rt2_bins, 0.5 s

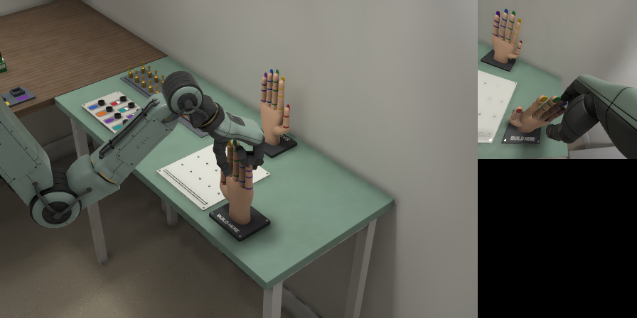R 626 -29 184, 2 0 -100, 99 -10 2, 26, tips 19 25 149, 20 87 150, 8 52 86, -13 49 80. Base. Camera 159 -1067 1066, 32 73 -60, 91 -41 0

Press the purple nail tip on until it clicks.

0 128 128 124 127 129 128 197 128 128 128 128 128 128 128 129 129 128 128 128 128 128 128
